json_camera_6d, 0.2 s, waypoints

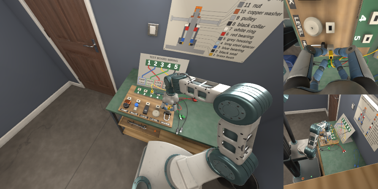R 206 90 711, 15 64 75, 89 -42 17, 36, tips 0 -28 158, 27 0 157, 0 27 158, -27 0 157. Base. Head 20 52. Camera 706, 0 -61 -79
{"arm": {"position": [0.206, 0.090, 0.711], "rotation": [-0.423, -0.647, 0.634, 0.893, -0.417, 0.171], "gripper": 0.036, "thumb": [0.000, -0.028, 0.158], "index": [0.027, 0.000, 0.157], "middle": [0.000, 0.027, 0.158], "ring": [-0.027, 0.000, 0.157]}, "base": [0.000, 0.000, 0.000], "head": [0.341, 0.909]}

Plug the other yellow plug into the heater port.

{"arm": {"position": [0.209, 0.087, 0.704], "rotation": [-0.433, -0.711, 0.554, 0.902, -0.346, 0.260], "gripper": 0.023, "thumb": [0.000, -0.019, 0.158], "index": [0.019, 0.000, 0.157], "middle": [0.000, 0.018, 0.158], "ring": [-0.018, 0.000, 0.157]}, "base": [0.000, 0.000, 0.000], "head": [0.340, 0.908]}
